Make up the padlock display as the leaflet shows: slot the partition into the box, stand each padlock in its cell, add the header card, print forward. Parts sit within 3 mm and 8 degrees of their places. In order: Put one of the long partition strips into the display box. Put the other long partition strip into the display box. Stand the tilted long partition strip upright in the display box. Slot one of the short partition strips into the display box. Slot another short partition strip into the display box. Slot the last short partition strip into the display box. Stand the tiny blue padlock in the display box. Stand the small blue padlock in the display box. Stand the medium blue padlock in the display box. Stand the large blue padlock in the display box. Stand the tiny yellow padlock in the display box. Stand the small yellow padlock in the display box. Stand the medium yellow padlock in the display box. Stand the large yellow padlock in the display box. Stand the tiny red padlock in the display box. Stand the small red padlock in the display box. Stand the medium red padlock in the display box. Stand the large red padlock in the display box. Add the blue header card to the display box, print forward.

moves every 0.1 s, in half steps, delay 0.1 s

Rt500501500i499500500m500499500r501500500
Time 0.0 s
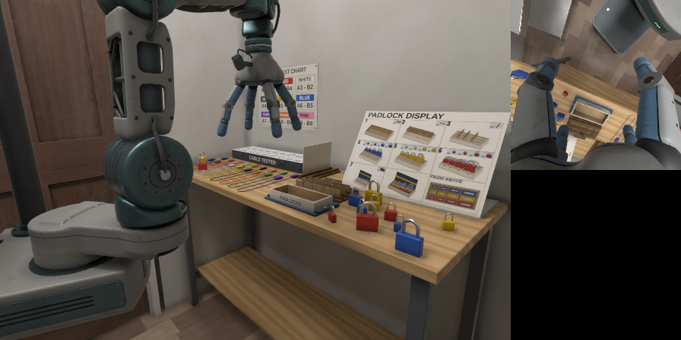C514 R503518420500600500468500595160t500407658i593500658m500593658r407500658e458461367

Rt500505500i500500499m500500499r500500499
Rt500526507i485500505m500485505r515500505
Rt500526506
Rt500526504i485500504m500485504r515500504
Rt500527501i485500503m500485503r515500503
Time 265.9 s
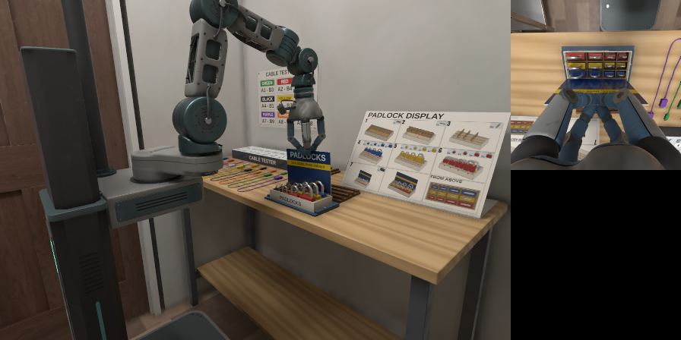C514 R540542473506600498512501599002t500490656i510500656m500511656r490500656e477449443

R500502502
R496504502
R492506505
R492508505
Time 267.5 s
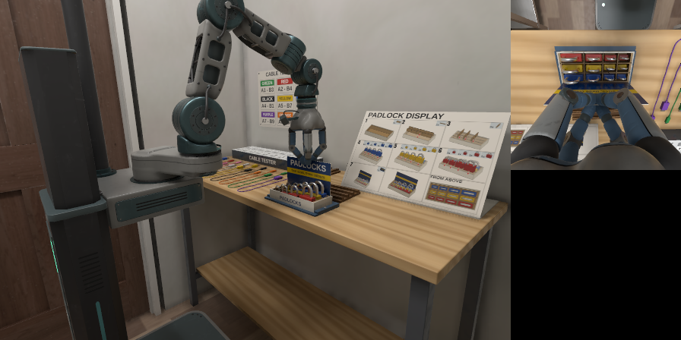C514 R540550472503600503512497599002t500490656i510500656m500511656r490500656e481450443

R500508500
R500504500
Ri468499476m501470478r531499476
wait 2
Rt500514492i477499484m501478486r523499485
Rt500504498i493500496m500493496r507500496
Rt500499500i501500500m500501500r499500500
Rt500497500i503500500m500503500r497500500
Rt500495500i506500500m500505500r495500500
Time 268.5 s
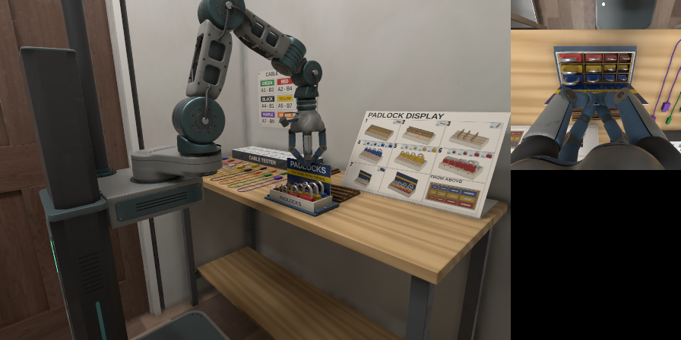C514 R540551472503600503512497599004t500489656i511500657m500512656r488500657e482450443

Rt500491500i510500500m500509500r491500500
Rt500490501i510500500m500510501r490500500
Rt500494501i505500501m500505501r494500501
Rt500499501r498500501
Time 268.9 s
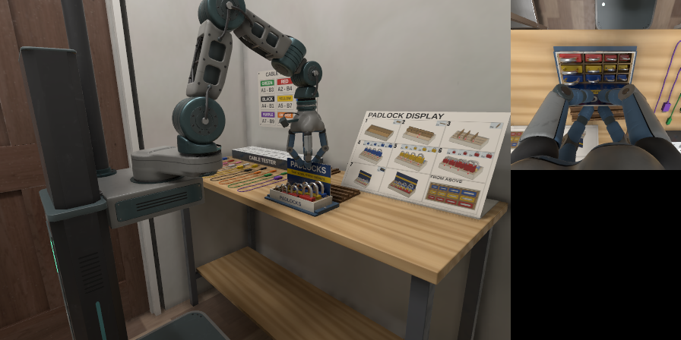C514 R540551472503600503512497599021t500480657i520500657m500520657r480500657e482450443

hold
Rr501500500
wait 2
R500494500t500493500i507500500m500507500r493500500
R500486500t500481500i519500500m500519500r481500500
R500484500t500471500i529500500m500530500r471500500
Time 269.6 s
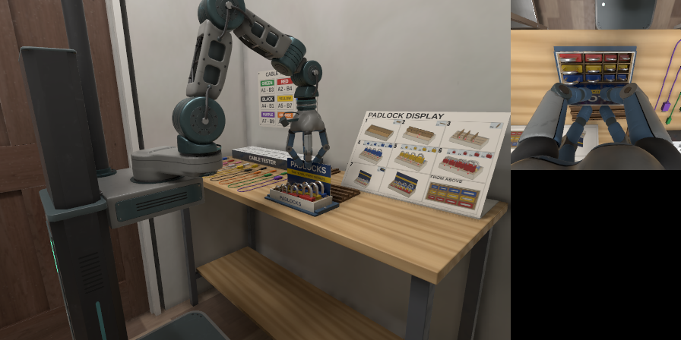C514 R540550472503600503512497599031t500475658i525500658m500525657r475500658e482450443

R500482500t500467500i536500500m500536500r464500500
R498468498t500463499i539500499m500539499r461500499
R492452495t500463499i540500499m500539499r460500499
R481440485t500471500i530500500m500530500r470500500
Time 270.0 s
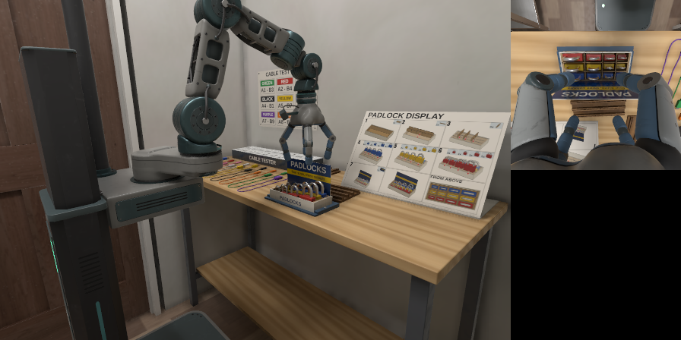C514 R540546472503600503512497599102t500439658i560500659m500560658r440500658e479449442

R470438478i519500499r482500500
R460446467t500491500i510500499m500511499r490500499e447494462
R449456461i505500499r495500499e443496458
R449468459
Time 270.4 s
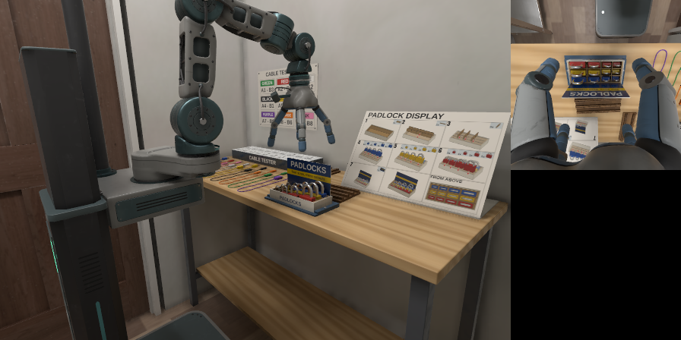C514 R534534468503600503512497599160t500409658i591500658m500590658r410500658e469447436

R456480465m500501500
R468490474r499500500
R479496483
R489498493
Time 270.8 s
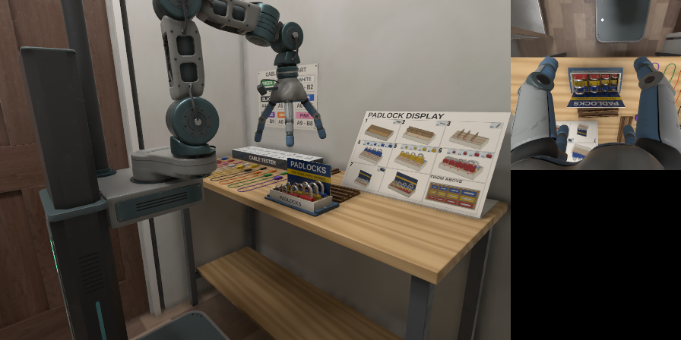C514 R524528460503600503512497599160t500407658i593500657m500594657r407500657e459447429

hold
hold
hold
hold
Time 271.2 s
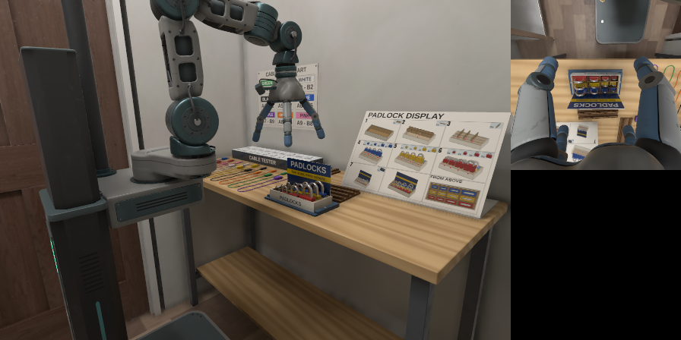C514 R524528459503600503512497599160t500407658i593500657m500594657r406500657e457447429

hold
hold
hold
hold
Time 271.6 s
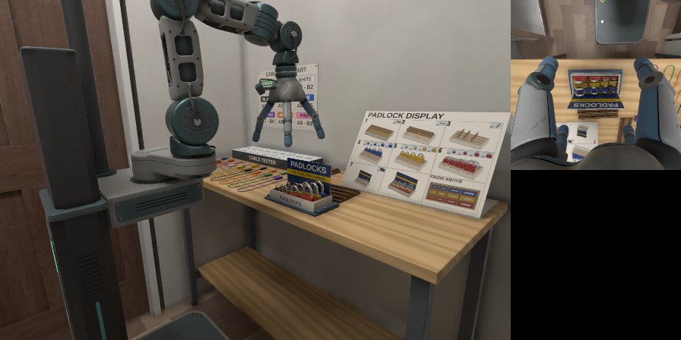C514 R524528459503600503512497599160t500407658i593500657m500594657r406500657e458447429

done
